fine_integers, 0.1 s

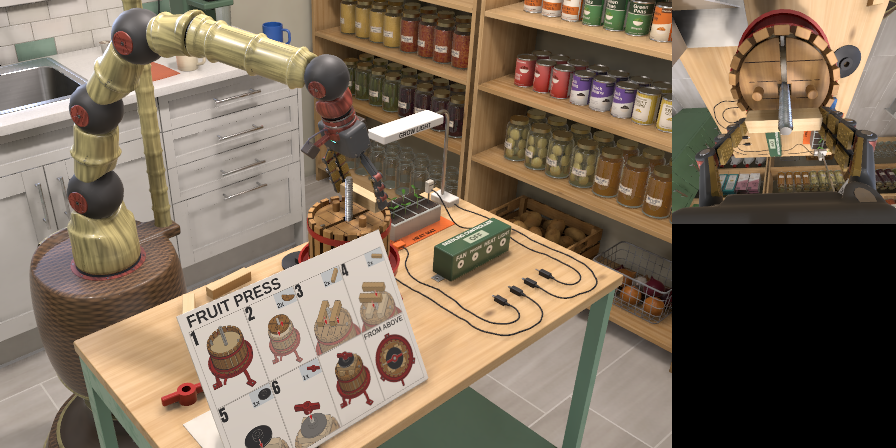R 601 330 263, 2 31 -95, -100 4 0, 109. Base. Camera 1558 -581 948, -65 57 -50, 66 75 -1
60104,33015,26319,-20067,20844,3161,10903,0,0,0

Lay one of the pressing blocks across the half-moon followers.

59924,33016,25831,-20068,20845,3158,9800,-8,2,2
